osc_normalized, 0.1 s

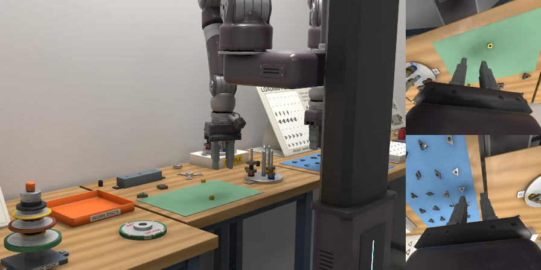R 203 -361 90, 0 0 -100, 0 100 0, 32. L 221 91 93, 0 -1 -100, 45 90 0, 31. Base. Camera -811 1201 446, 70 -70 -17, -71 -71 0

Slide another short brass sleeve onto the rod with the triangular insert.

[0.001, 0.002, 0.000, 0.000, 0.000, 0.000, 0.33, -0.017, 0.089, -0.056, -0.001, 0.000, 0.046, 0.34, 0.000, 0.000, 0.000]
